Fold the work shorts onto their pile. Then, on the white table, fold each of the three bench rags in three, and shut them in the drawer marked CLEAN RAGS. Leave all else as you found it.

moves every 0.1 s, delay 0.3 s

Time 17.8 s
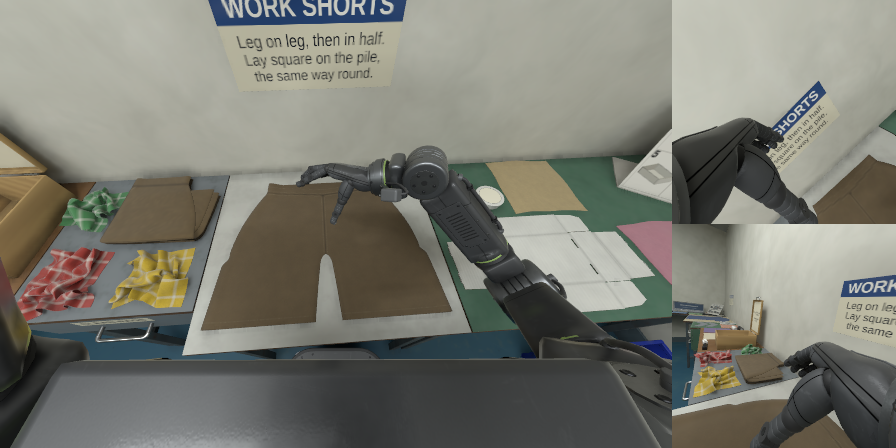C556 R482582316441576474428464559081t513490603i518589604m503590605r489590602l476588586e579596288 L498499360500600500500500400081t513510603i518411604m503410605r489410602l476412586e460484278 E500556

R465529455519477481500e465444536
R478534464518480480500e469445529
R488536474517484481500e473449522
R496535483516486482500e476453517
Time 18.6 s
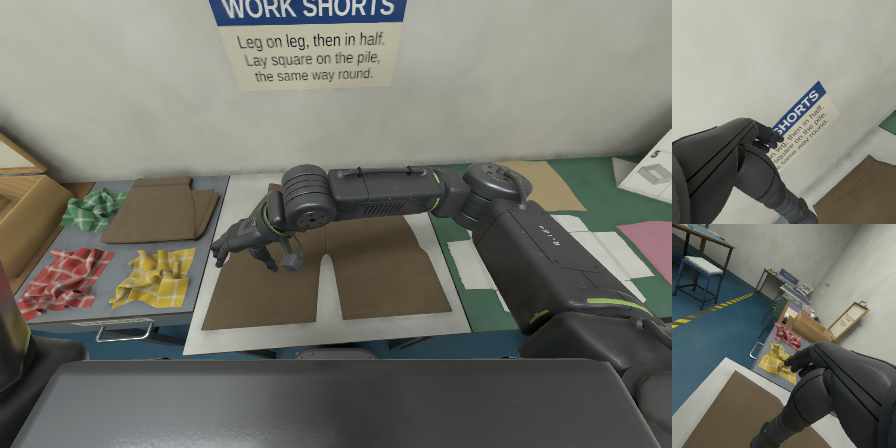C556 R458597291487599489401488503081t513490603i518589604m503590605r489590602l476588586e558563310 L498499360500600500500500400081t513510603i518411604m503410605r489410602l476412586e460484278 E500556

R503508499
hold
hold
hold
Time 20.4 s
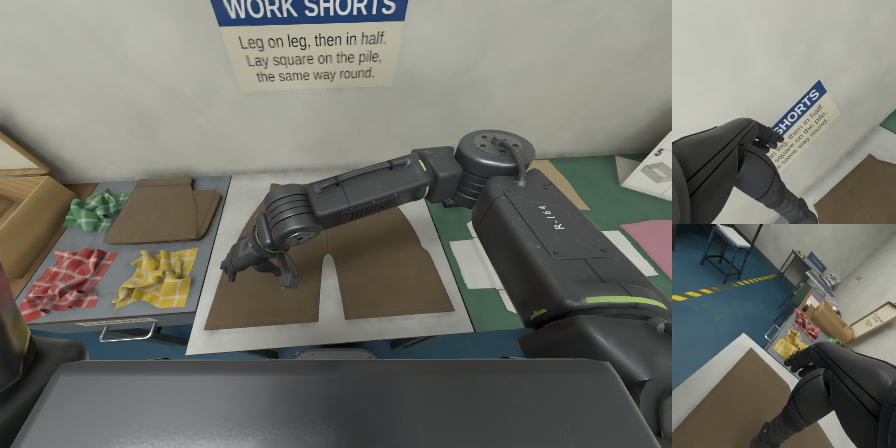C556 R459604290499600500400499495081t513490603i518589604m503590605r489590602l476588586e552556311 L498499359499600499500499400081t513510603i518411604m503410605r489410602l476412586e457484277 E500556

hold
hold
hold
hold
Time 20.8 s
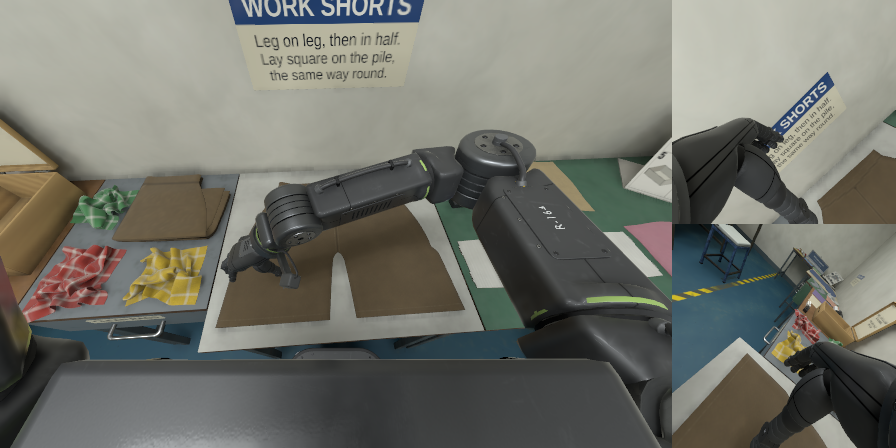C556 R460605290500600500400500495081t513490603i518589604m503590605r489590602l476588586e556556312 L499499360500600500500500400081t513510603i518411604m503410605r489410602l476412586e461484278 E500556

hold
hold
hold
R501501499 L501501498
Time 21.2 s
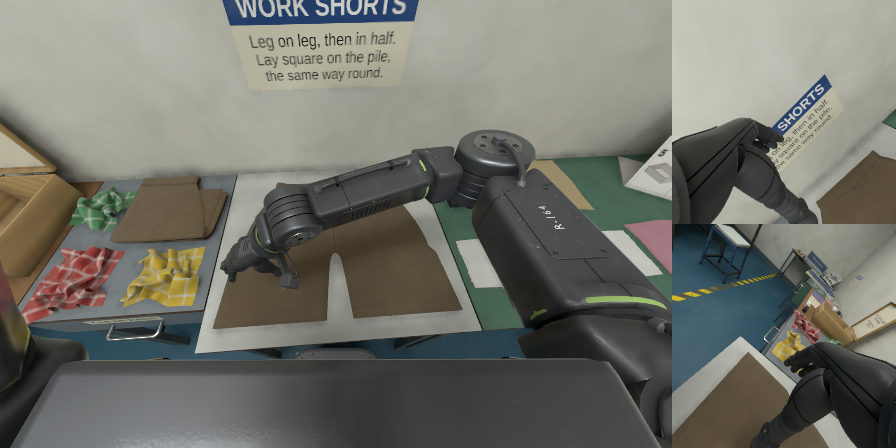C556 R460605290500600500400500495081t513490603i518589604m503590605r489590602l476588586e555556312 L498499360500600500500500400081t513510603i518411604m503410605r489410602l476412586e460484278 E500556

R500507499e500508500 L500507498e501509502
R499516499e500517500 L499515498e501518502
R500525499e500525500 L499524498e500525502
R500530499e500529500 L500530499e499528501
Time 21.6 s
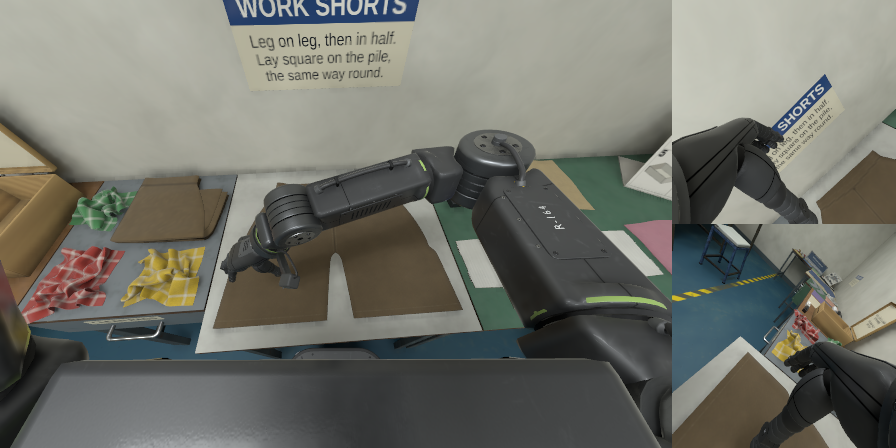C556 R460605290500600500400500495081t513490603i518589604m503590605r489590602l476588586e555557312 L498499360500600500500500400081t513510603i518411604m503410605r489410602l476412586e459484277 E500556

R500530499e500530500 L500531499e499529501
R500526499e500528500 L500526498e502531502
R500517498 L500517498e503525503
hold
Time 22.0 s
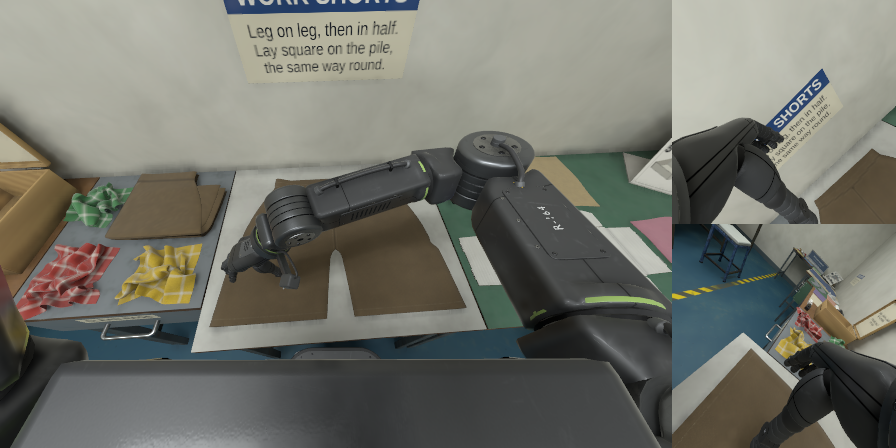C556 R460606290500600500400500495081t513490603i518589604m503590605r489590602l476588586e555558312 L498500360500600500500500400081t513510603i518411604m503410605r489410602l476412586e459485277 E500556

hold
R500501499 L500501498
hold
hold
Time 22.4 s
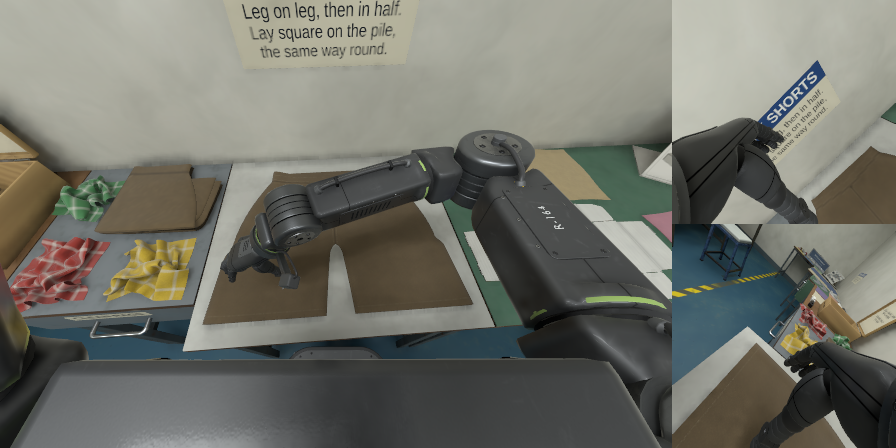C556 R460604290500600500400500495081t513490603i518589604m503590605r489590602l476588586e555556312 L498499360500600500500500400081t513510603i518411604m503410605r489410602l476412586e460484277 E500556

hold
R497500498t500504501i500496501m500496500r500496500l500497502 L494508501t500497501i500504501m500504500r500504500l500503502
R493501496t500509501i500491501m500491500r500491500l500493504 L489518504t500491501i500509501m500509500r500510500l500507504e480499503
R487503494t500511501i500487501m500488500r500488500l500491504 L480532507500501500500t500488501i500513501m500512500r500512500l500509504e465500506
R481504492t500513500i500488500m500488500r500488500l501490504 L473544510t500488500i500510500m500511500r500511500l501509504e454504511
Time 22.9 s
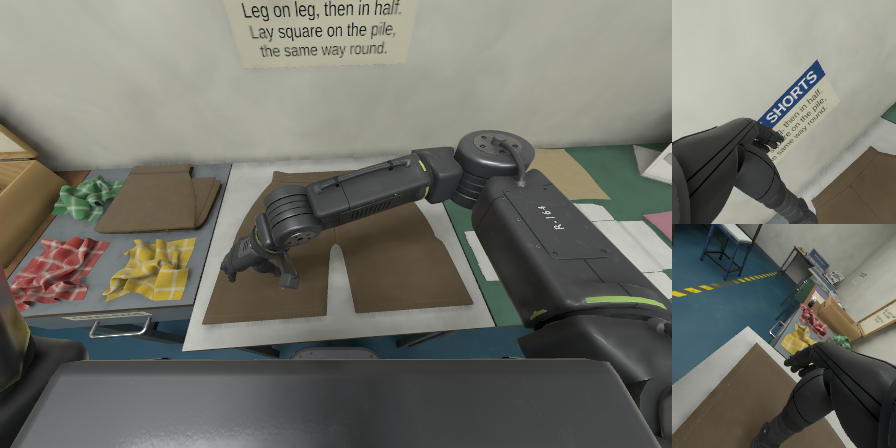C556 R460605290500600500400500495081t513490603i518589604m503590605r489590602l476588586e555556312 L498499360500600500500500400081t513510603i518411604m503411605r489410602l476412586e459484277 E500556

R479505492t500511500i500490500m500488500r500489500l501491503 L470551512500502500500t500490501i500504501m500502500r500505500l500504502e448509515
R478505491t500511500i500495500m500497500r500494500l500495501 L469554512500502500500t500499500i500501500m500501500l500503501e447516520
R479506492t500502500i500499500m500499500r500499500l500496501 L471555512501503500500t500494500i500502500m500502500r500501500e449521521
R480506491t500505500i500498500m500498500r500498500 L472556512t501479497i500511499m500507499e453526522
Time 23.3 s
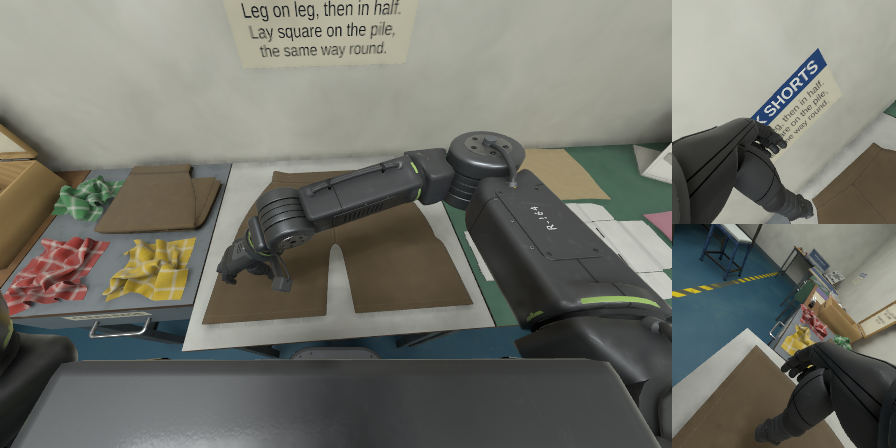C556 R456605289500600500400500495059t513503605i518574606m503576605r490576602l477577591e549557312 L492509363500600499499499400061t513497605i518425606m503423605r490423602l477422591e447484280 E500556

R481506492t501519497i500490499m500493499l500499500e480512496 L473556512501502500500t500501500i500501500m500503500e459528520
R482505492t500499500i500499500m500498500r500498500e482519494 L474557512500502499500e463530520
R483506492m500499500e483523493 L475557512i500495500l500501500e467531518
R484506492m500501500e484522492 L476558512500502500500m500499500e473529516
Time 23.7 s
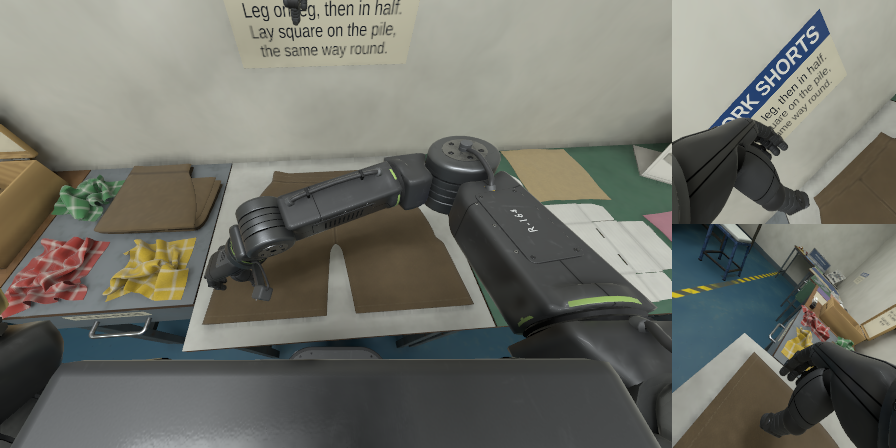C556 R449608286500600500400500495048t513511605i518570606m503572605r490571602l477572592e542559311 L482527367500600500497500400043t513484604i518431606m503427605r490425602l477424591e431491286 E500556

R484506492e484520492 L477558512l501501501e476531516
R485506493t500499500e485518492 L478558511e478533516
R486507493e486516492 L479559511500501500500
R486507494e486517491 L479559511l500499500e480538516
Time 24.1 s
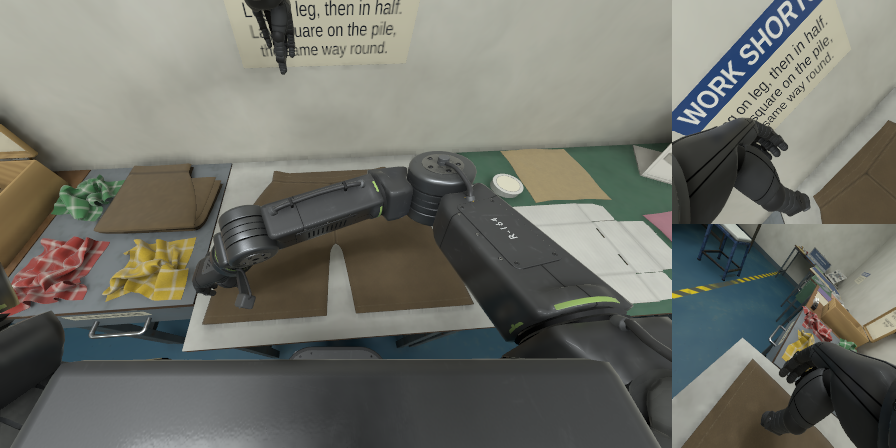C556 R443609284500600500400500495047t513509605i518570606m503569605r490570602l477572592e537566309 L474546371500600500495500400057t513495605i518426606m503426605r490425602l477425591e422500291 E500556

R486507493e486518490 L480560511500501500500
R487507494e487515491 L480560511
R487507493e487512492 L481561511500501500500e488538513
R488508494e488509493 L482561511e489542513
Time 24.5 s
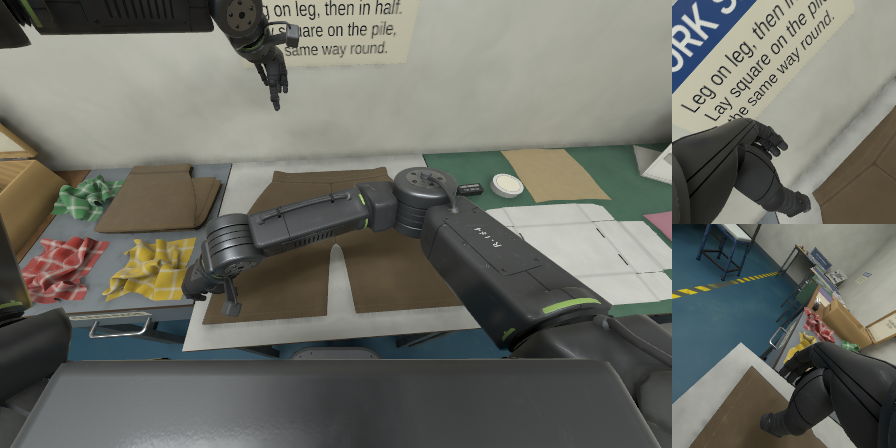C556 R438612282500600500400500495048t513509605i518570606m503569605r490570602l477572592e532571306 L467565375500600500494500400057t513496605i518426606m503426605r490425602l477425592e415511296 E500556

R489508494 L483561511500501500500e492541512
R489509494 L483561511501501500500
R490509494e489507493 L484561511
R490508495e490511491 L485560510501501500500e499543510
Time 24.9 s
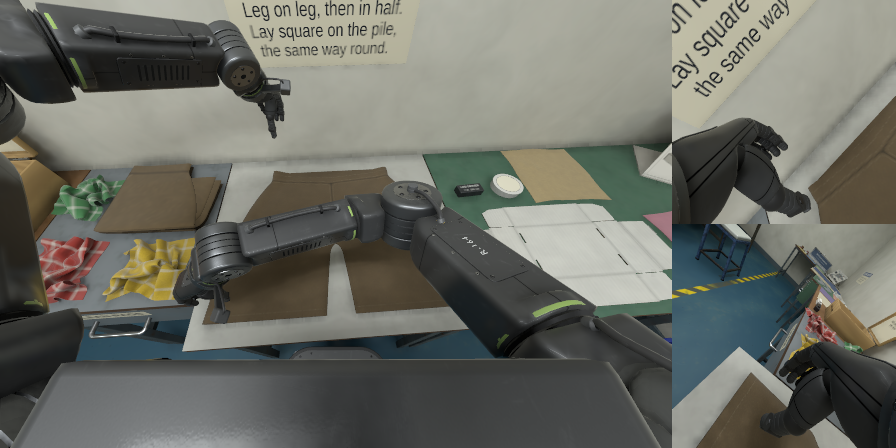C556 R434614281500600500400500495048t513509605i518570606m503569605r490570602l477572592e528575304 L461584380500600500493500400057t513496605i518426606m503426605r490425602l477424591e412523300 E500556

R492507496e492513491 L488552508e500539508
R494505496e494514491 L491540505
R497503497e497510494 L495524503
hold
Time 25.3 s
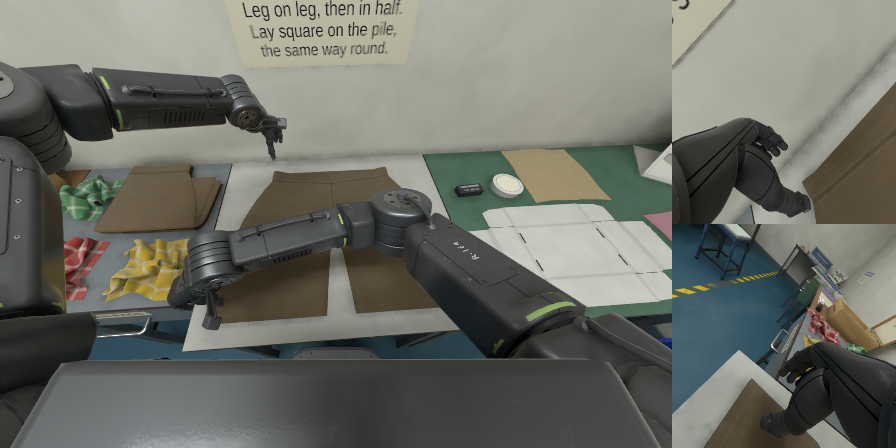C556 R430617279500600500400500495048t513509605i518570606m503569605r490570602l477572592e525578301 L456604383500600500491500400057t513496605i518426606m503426605r490425602l477424591e411535303 E500556

hold
L501501499
hold
hold
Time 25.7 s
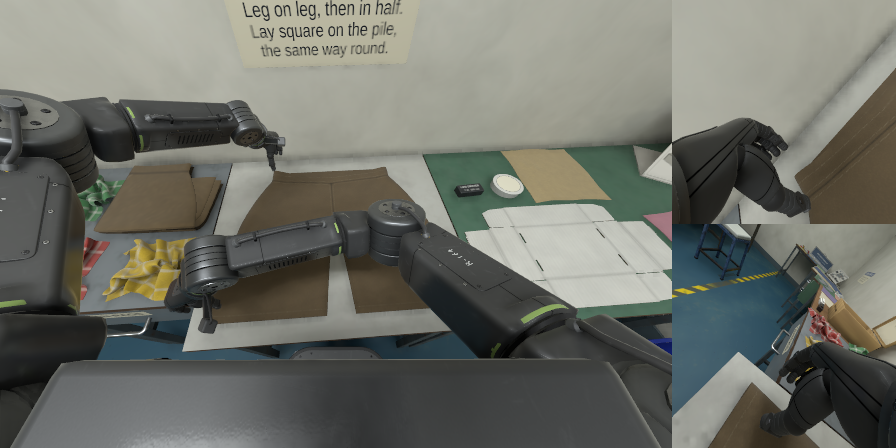C556 R429619279500600500400500495048t513509605i518570606m503569605r490570602l477572592e525580299 L454612385501600500491500400057t513496605i518426606m503426605r490425602l477424591e412540304 E500556

hold
hold
L501498498
R502499499 L502498497
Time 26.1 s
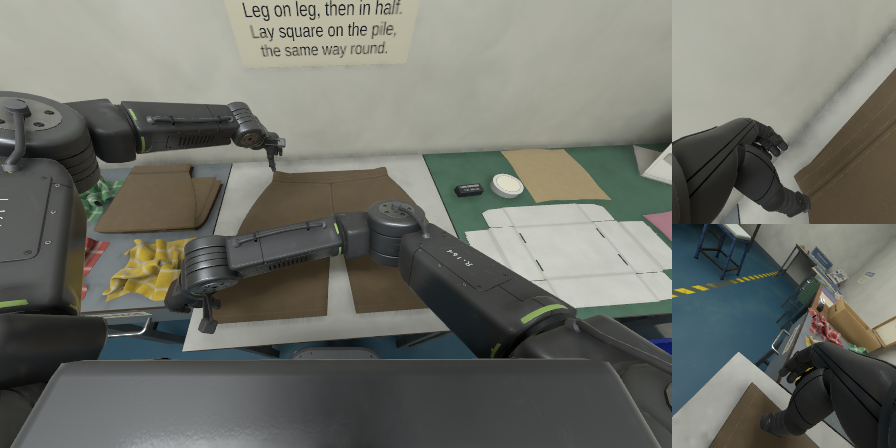C556 R429619279500600500400500495048t513509605i518570606m503569605r490570602l477572592e525580299 L454612385501600500491500400057t513496605i518426606m503426605r490425602l477424591e412540304 E500556

hold
L501498498
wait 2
R502502499 L500504498
R502505499 L500509498
R503509498 L500517497500499501500
R504512498e502513494 L499522496
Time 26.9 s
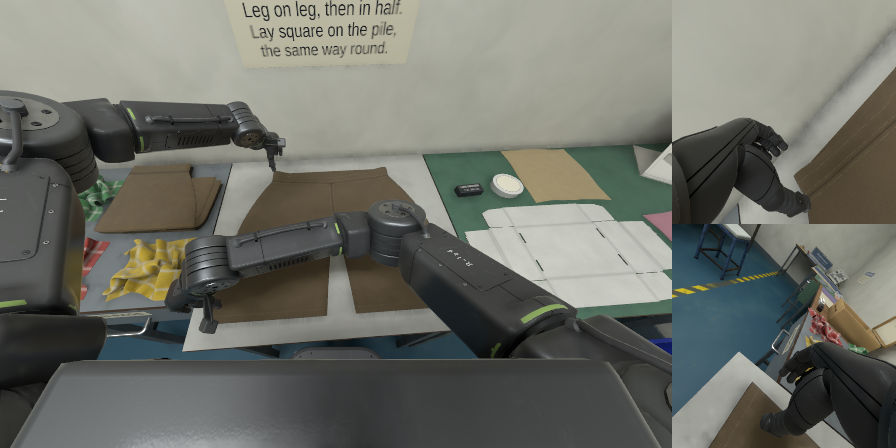C556 R429619279500600500400500495048t513509605i518570606m503569605r490570602l477572592e525580300 L454612384501600500491500400057t513496605i518426606m503426605r490425602l477424591e411540304 E500556

R505513498e505517492 L499526495500498501500
R505514497e505518491 L498526495
R505512497e504514493 L499523496
R504510498 L499518496500499500500
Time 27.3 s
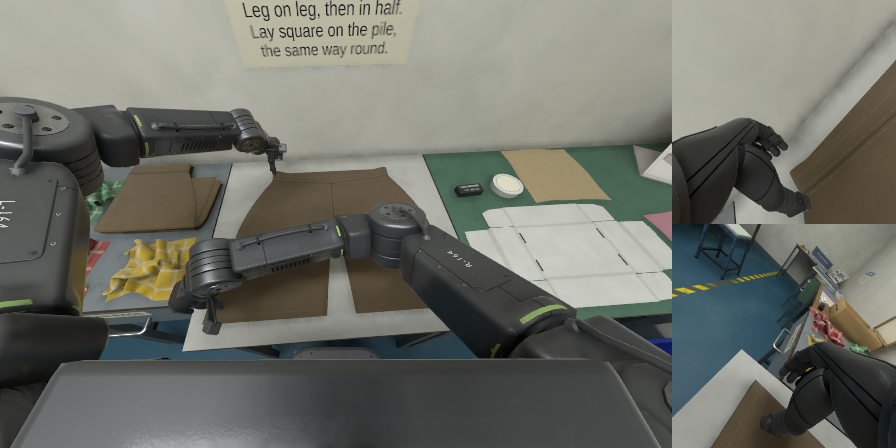C556 R430622279500600500400500495048t513509605i518570606m503569605r490570602l477572592e526583298 L454618384500600500492500400057t513496605i518426606m503426605r490425602l477424591e412543304 E500556

hold
L501505498
hold
hold
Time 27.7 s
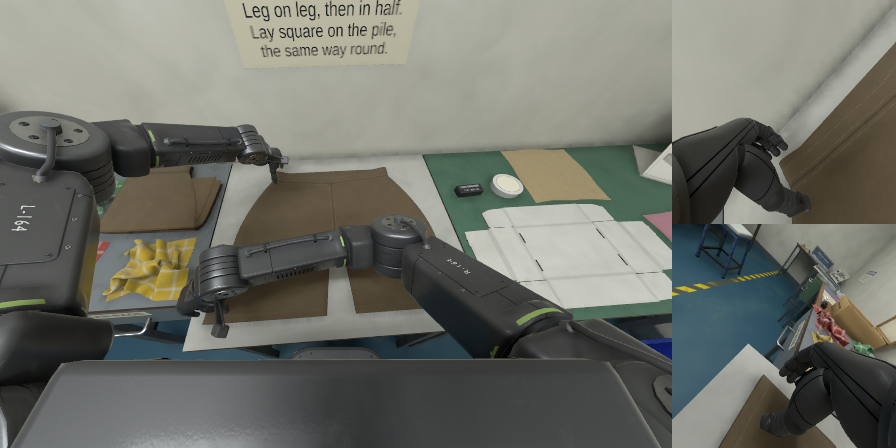C556 R431626278500600500400500495048t513509605i518570606m503569605r490570602l477572592e527587296 L453625383500600500494500400057t513496605i518426606m503426605r490425602l477424591e412546305 E500556

L501499499
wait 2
R501500499 L501500499
R501501499 L501501499
R501502499 L501502499
R501503499 L501502499
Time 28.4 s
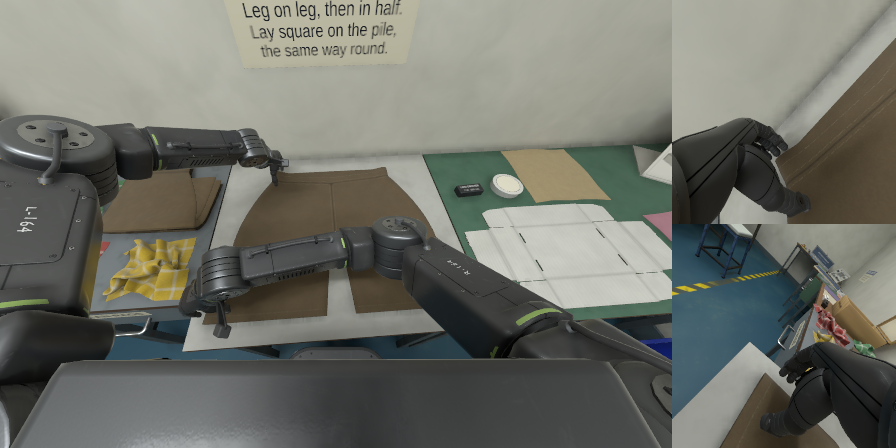C556 R431626278500600500400500495048t513509605i518570606m503569605r490570602l477572592e527587296 L453626383500600500494500400057t513496605i518426606m503426605r490425602l477424591e413547305 E500556

R501503499 L501502499
R501503499 L501503499
R501503499 L501503499
R501503499 L501503498
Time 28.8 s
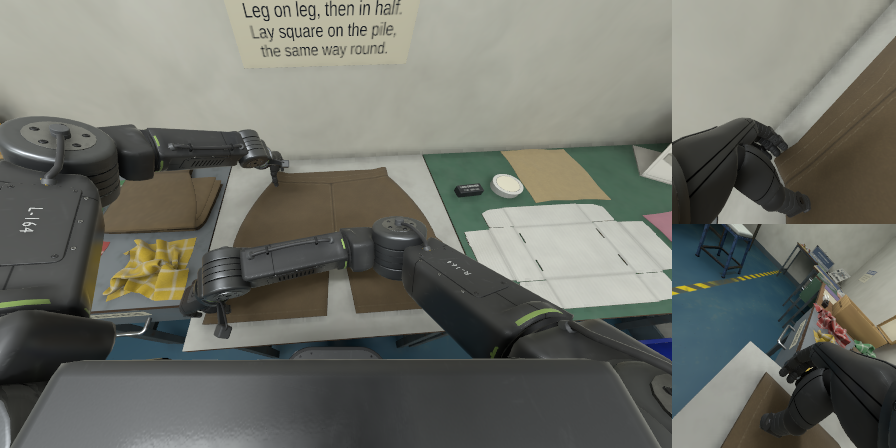C556 R431627278500600500400500495048t513509605i518570606m503569605r490570602l477572592e527588296 L453627383500600500494500400057t513496605i518426606m503426605r490425602l477424591e413548305 E500556

L501502498
R501502499 L501503498
R501503498 L500503499
R501503499 L501503499
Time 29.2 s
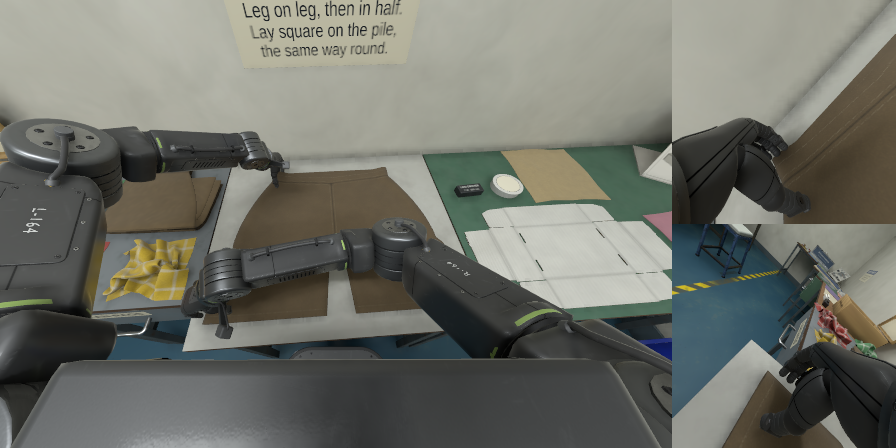C556 R431628278500600500400500495048t513509605i518570606m503569605r490570602l477572592e528588296 L453628383500600500494500400057t513496605i518426606m503426605r490425602l477424591e413548305 E500556

R501503499 L501503499
R501502499 L501502499
hold
hold
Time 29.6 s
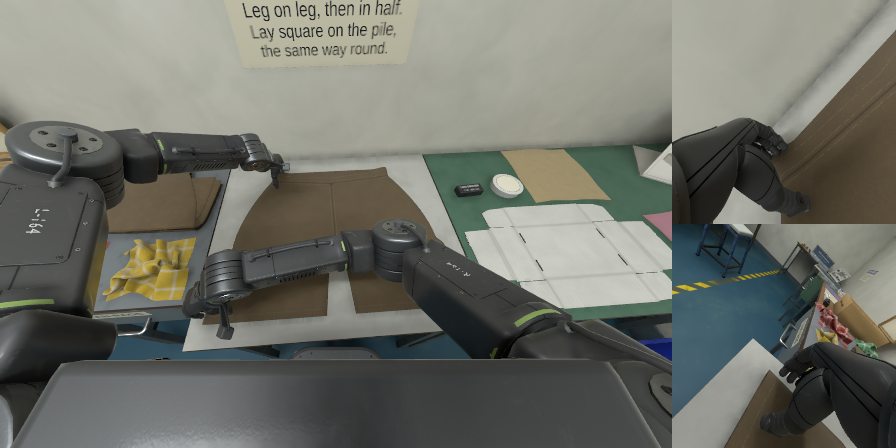C556 R431629278500600500400500495048t513509605i518570606m503569605r490570602l477572592e528589296 L453629383500600500494500400057t513496605i518426606m503426605r490425602l477424591e413549305 E500556

R501500499
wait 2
R501500499 L501500499
R501501499 L501501499
R501502499 L501502498
R501502499 L501503498
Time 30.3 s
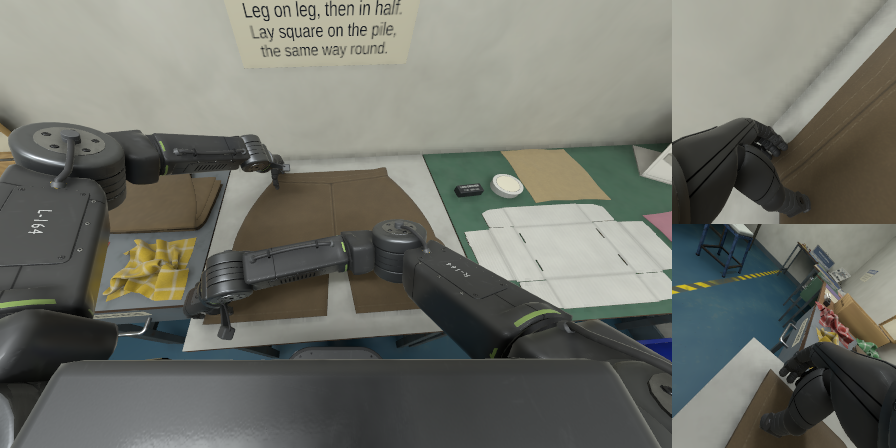C556 R431630278500600500400500495048t513509605i518570606m503569605r490570602l477572592e528589296 L453630383500600500494500400057t513496605i518426606m503426605r490425602l477424591e413549305 E500556

R500502499 L501503499
R500503499 L500503499
R501503499 L501503499
R501503499 L501503498
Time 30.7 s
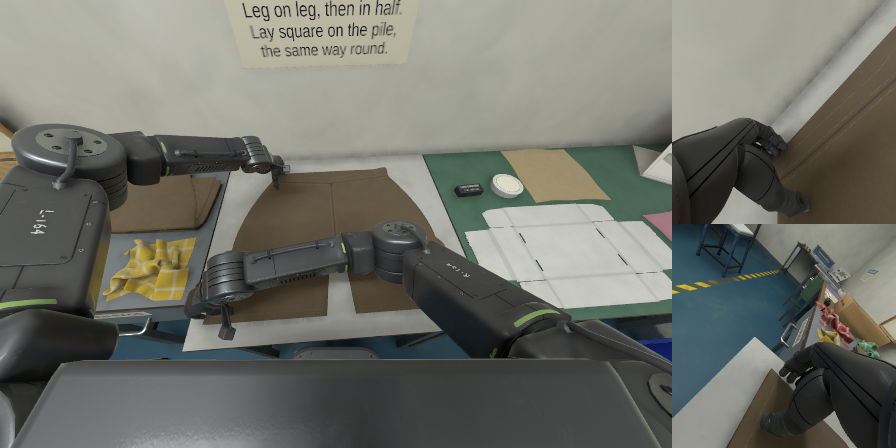C556 R431631278500600500400500495048t513509605i518570606m503569605r490570602l477572592e528589295 L453631383500600500494500400057t513496605i518426606m503426605r490425602l477424591e414550305 E500556

R501502500 L501503498
R501502500 L501503499
R501502499 L501503499
R501503499 L501503499
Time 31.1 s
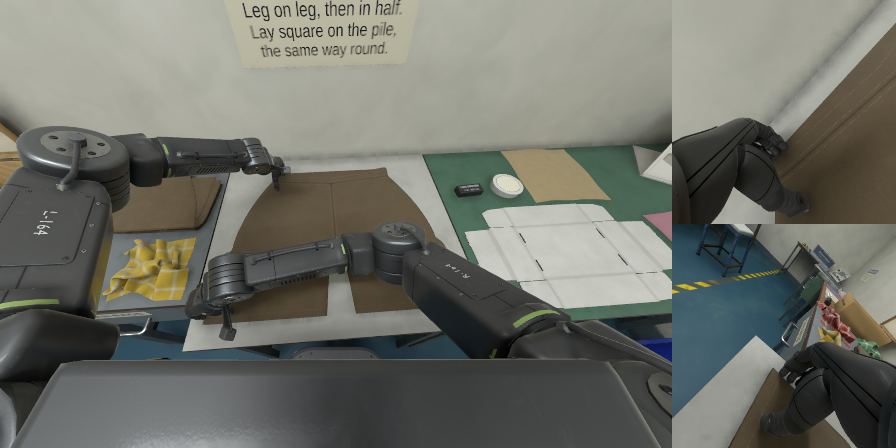C556 R431632278500600500400500495048t513509605i518570606m503569605r490570602l477572592e528590295 L453632383500600500494500400057t513496605i518426606m503426605r490425602l477424591e414551305 E500556

R501503499 Lt500495500i500503500m500502500r500505500l500504500
R501503499 L500503499t501486499i500507500m500504500r500506500l500505500
R501503499 Lt501477497i500512499m500507499
R501503499 Lt501483498m500507500r500505500l500504500
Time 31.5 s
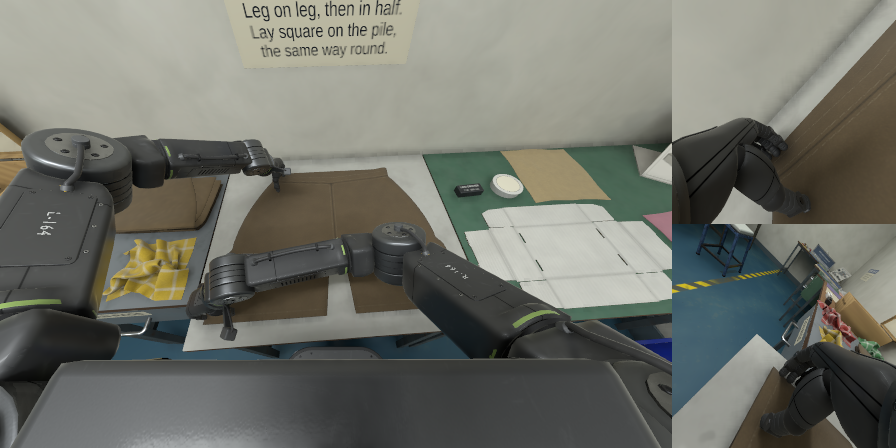C556 R431633278500600500400500495048t513509605i518570606m503569605r490570602l477572592e528590295 L453633383500600500494500400057t513495605i518426606m503426605r490426602l477425592e414552306 E500556

R501503499 Lt500491498i500509499m500508500r500509500l500508500
Lt500499500i500507500m500507500r500510500l500510500
Lt499502500i500505500r500509500l500509500
Rt500499500 Lt499503501m500504500r500506500
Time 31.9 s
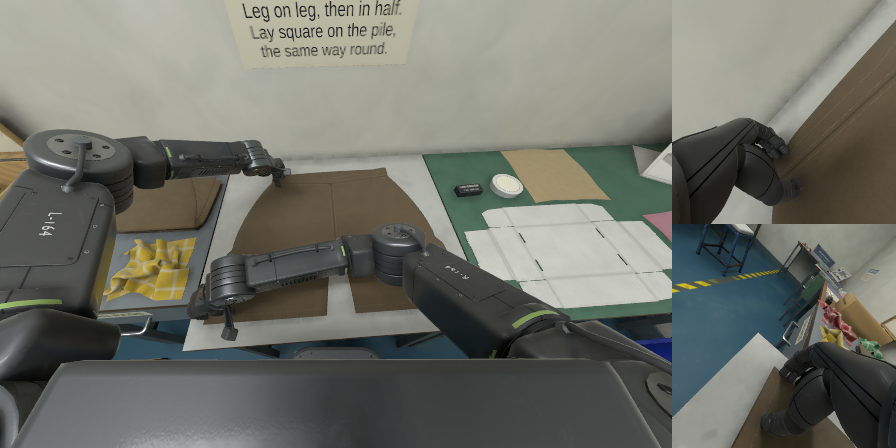C556 R431633278500600500400500495048t512509605i518570606m503569605r490570602l477572592e528590295 L453633383500600501494501400029t514476603i518436605m503434604r490434602l477432592e414552306 E500556

Rm500501501 Lt499503501r500504500l500504500
R501502500500500500500 Lt500503501m500502501
Rt501499500 Lr500502500l500502500
Lr500502500
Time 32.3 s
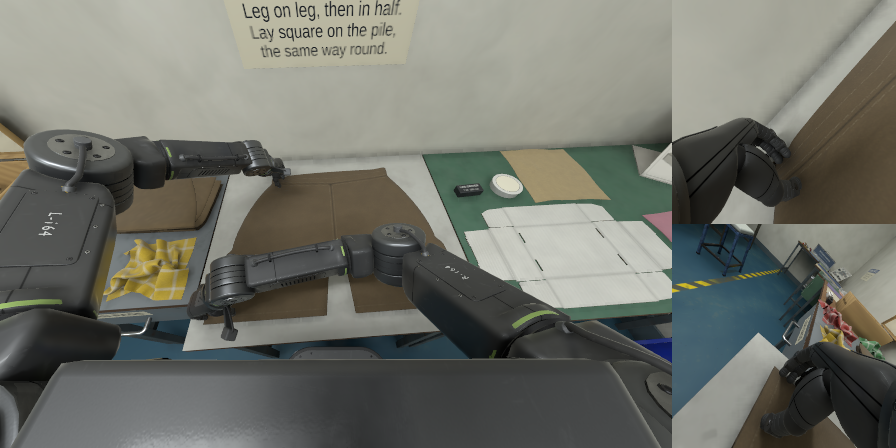C556 R431633278500600500400500495048t512509604i518570606m503569605r490570602l477572592e527590295 L453633383500600501494501400027t513479604i518440605m503440604r490443602l477442592e414552306 E500556

L500502498m500501500r500502500l500502500
Rt500505500i500495500m500495500r500495500l500495500 Lt500491498i500506499m500504499
Lt502477492i500514497m500508498
Ri500495500m500495500r500495500l500495500 Lt504464483i499521494m500512497r500501500
Rt500505500i500495500m500495500r500495500l500495500 Lt504467482i499520493m500512497r500502500l500502500
Ri500494500m500495500r500495500l500495500 Lt503476486i499517493m500510497r500504500l500504500
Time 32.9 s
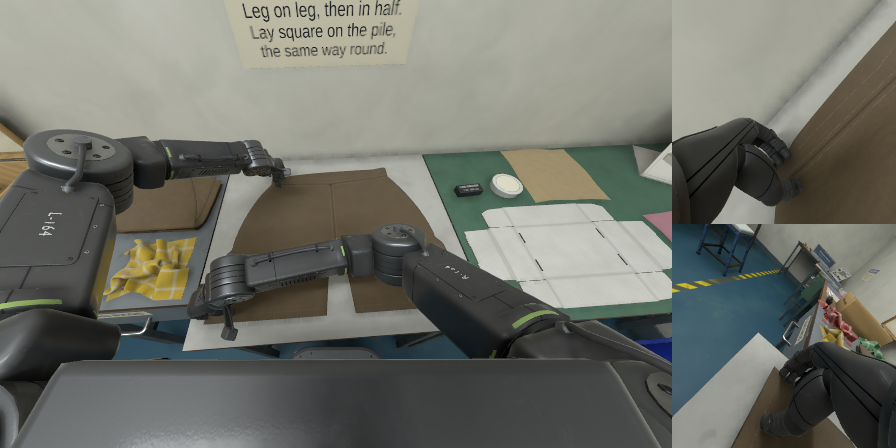C556 R431633278500600500400500495044t512510604i518567606m503566605r490567602l477568592e527590295 L453633383500600500494500400015t514472602i518445604m503444604r490446602l477445592e414552306 E500556

Rt500505500m500495500r500495500l500495500 L500502499t503477486i500519492m501508497r500505500l500505500
R500501499i500494500m500495500r500495500l500495500 Lt504477485i501521491m501509497r500505500l500505500
Rt501505500i500494500m500495500r500495500l500495500 Lt505477484l500504500
R500502499t501505500i500494500m500495500r500495500l500495500 Lt505476484i503522491m501509497r500503500l500503500
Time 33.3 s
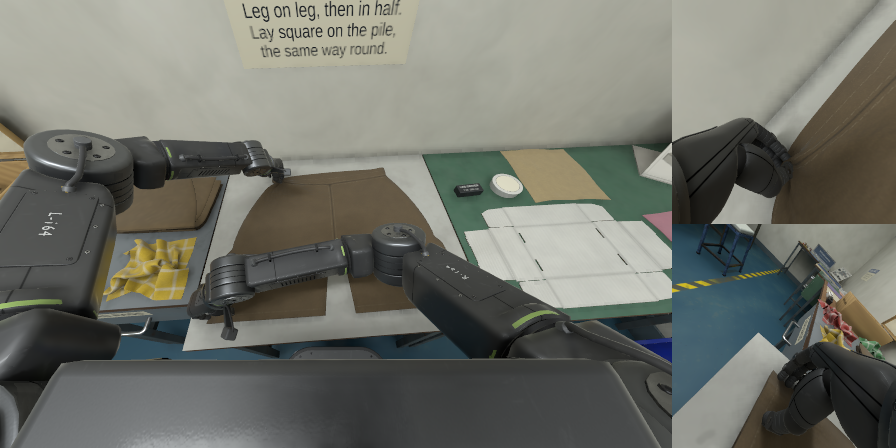C556 R431633278500600500400500495036t512512604i517561606m503561605r490561602l477562592e527590295 L453633383500600500494500400000t513460599i514449603m503452603r490450602l477448592e414552306 E500556

Rt501506500i500494500m500495500r500495500l500495500 Lt504475483m500510496l500503500
Rt501506500i500494500m500495500r500495500l500495500 Li501523490r500502500
Rt501506500i500494500m500495500r500495500l500495500 Lt503474482m500509496r500502500l500502500
Rt501507500i500493500m500495500r500495500l500495500 Lt503473482i500524489r500502500l500502500
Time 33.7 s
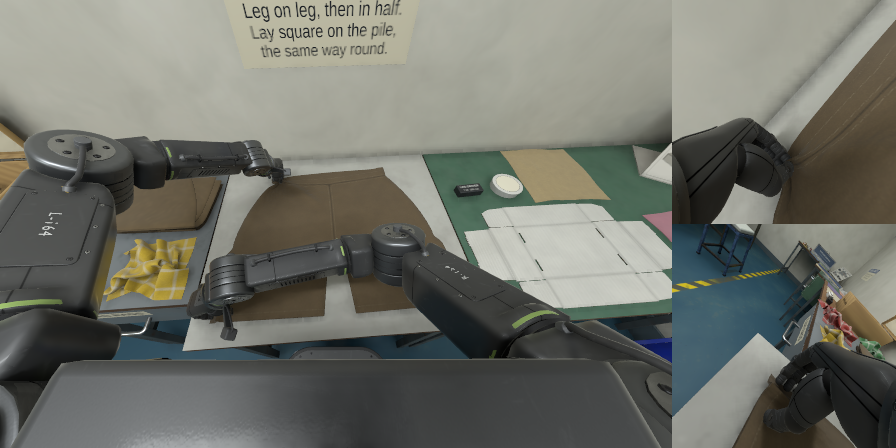C556 R431633278500600500400500495028t511515605i517555606m503555605r490555602l477556592e527590295 L453633383500600500494500400000t515460600i516450604m504454603r490454602l477453592e414552306 E500556

R501502500t501507500i500493500m500495500r500494500l500495500 Li499524489m501508497r500502500l500502500
Rt501508500i500493500m500495500r500494500l500494500 L501502499t503472481l500502500
R501501500t501509500i500493499m500495500r500494500l500494500 Li499525488m501508496r500502500
Rt501505499i500493498m500495500r500494500l501494500 Lt503471480m501508496l500502500
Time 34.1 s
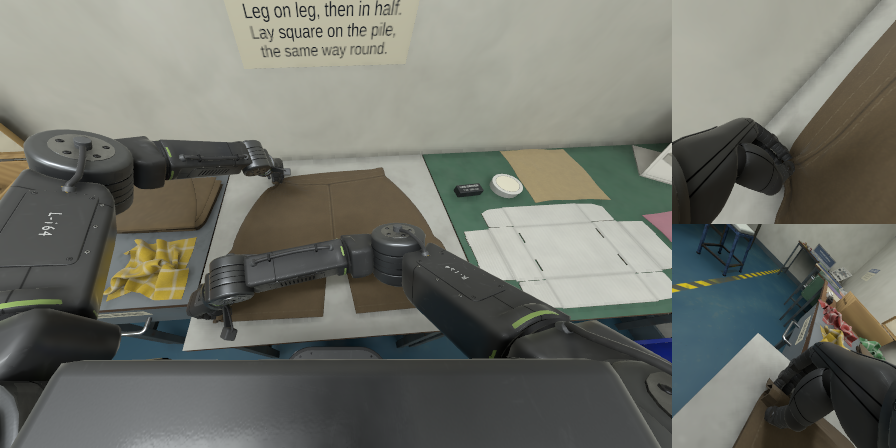C556 R431633278500600500400500495017t511518605i517547606m503549605r490549602l476550592e527590295 L453633383500600500494500400000t516460600i517450605m503456603r490457602l477455592e414552306 E500556

R501502500i500494498m500494500r500494500l501494500 Li498526487
Rm500494500r500495499 Lt503471479r500501500
Rt501506499i500498499 L501502498m502507496r500501500
Rt503523494i499492497m500497497 Lt503470479i498527487l500501500
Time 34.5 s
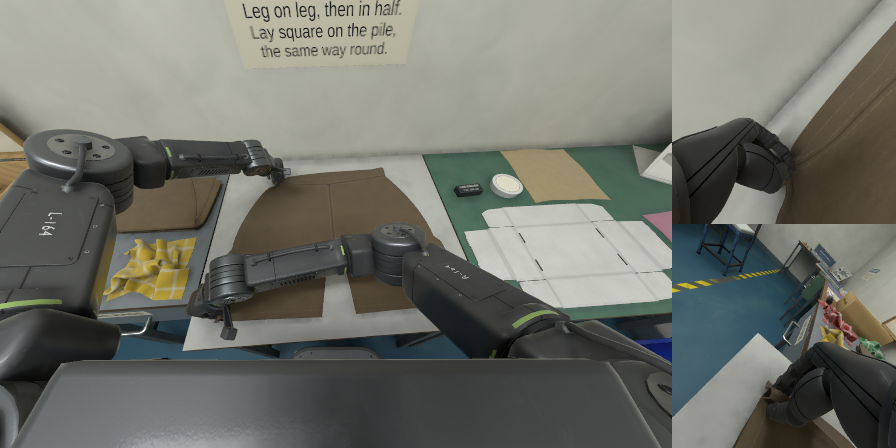C556 R431633278500600500400500495010t511520605i518542605m503543606r489542603l477542592e527590295 L453633383500600500494500400000t516460601i518450605m502459603r490459602l477457592e414552306 E500556

Rt505538484i498484492m501493495
Rt508546474i497478487m501489493 Lm500508496
Ri497478486m501488493 Lt503470478r500501500
L500502499i498527486
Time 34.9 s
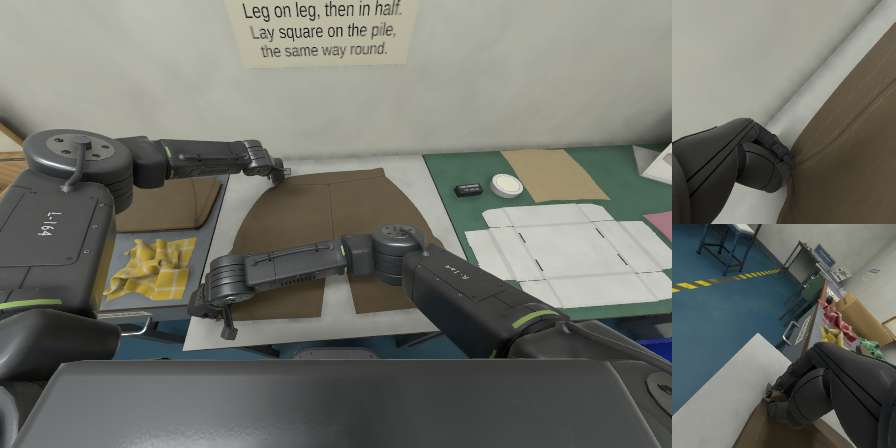C556 R431633278500600500400500495002t512526604i518539605m503541605r489539602l477540592e528590295 L453633383500600500494500400000t517460601i518451606m505458603r490460602l477458592e414552306 E500556

Rt506540475i497477486m501487493 Lm499509495
hold
R500502499
Rt506540475i496476485m502487493 Lt503469477i498528486l500501500
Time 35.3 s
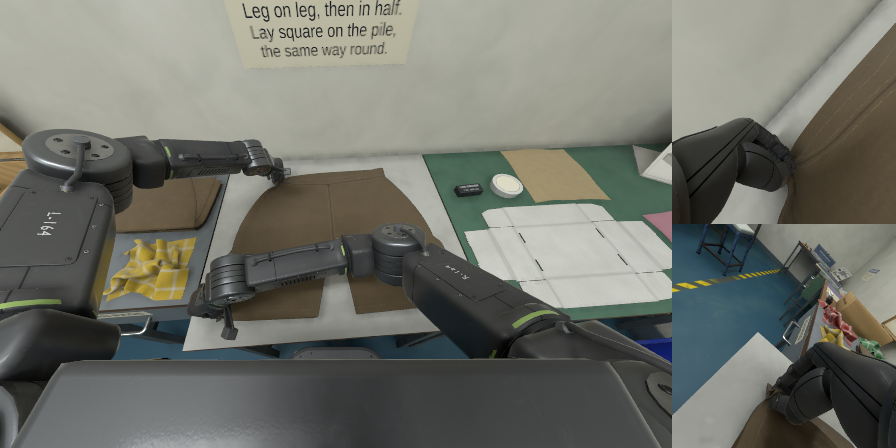C556 R431633278500600500400500495000t513529603i518540605m504541605r489539602l477540592e528590295 L453633383500600500494500400000t517460601i518451606m505459603r490461602l477459592e414552306 E500556

R501502499m502487493
R501502499 Lr500500501
Rt506540474
hold
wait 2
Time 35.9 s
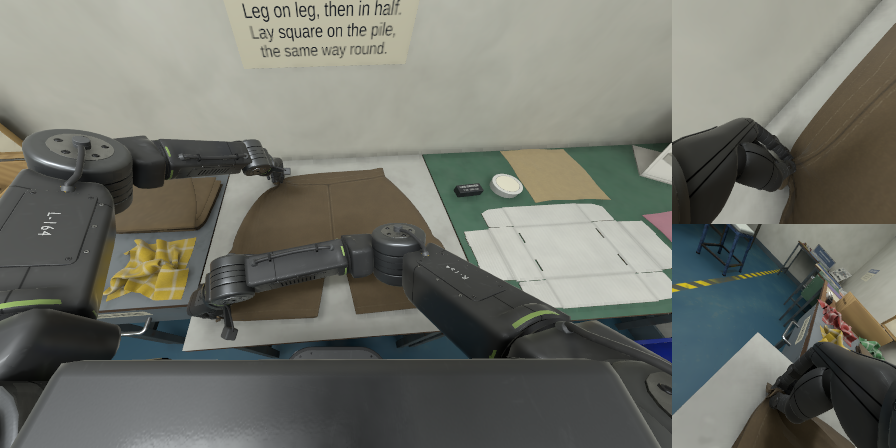C556 R431633278500600500400500495000t513529604i518540605m503540605r489539602l477540592e528590295 L453633383500600500494500400000t517460601i518451606m502461602r490462602l477459592e414552306 E500556

hold
R501501499
hold
R501502499 L500502498
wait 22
R501496499 L500498498
R502489500500499500500e501501500 L501494498
R504479501 L502488498
R506470502500498500500 L504482498
R508465503500498501500m502486492 L506478498m502506497l500501500
R510463503500498501500 L507476498501500500500
